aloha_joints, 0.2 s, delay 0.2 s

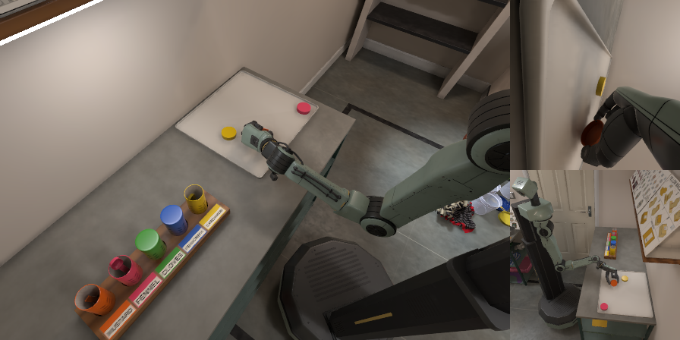R joints -45 2 106 -48 -56 -23, 586 257 31, 72 -53 -45, 60 80 1, 36, tips 18 18 149, 19 92 150, 8 54 76, -14 51 68. Torso joints 576. Base. Camera -75 526 822, 52 -20 -83, -31 -95 4
[-0.785, 0.035, 1.843, -0.840, -0.978, -0.404, 0.31, 0.018, 0.018, 0.149, 0.019, 0.092, 0.150, 0.008, 0.054, 0.076, -0.014, 0.051, 0.068, 0.576, 0.000, 0.000, 0.000]

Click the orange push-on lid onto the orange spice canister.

[-0.783, 0.036, 1.842, -0.838, -0.977, -0.405, 0.34, 0.018, 0.015, 0.149, 0.019, 0.094, 0.150, 0.008, 0.053, 0.076, -0.014, 0.051, 0.068, 0.575, 0.000, 0.000, 0.000]
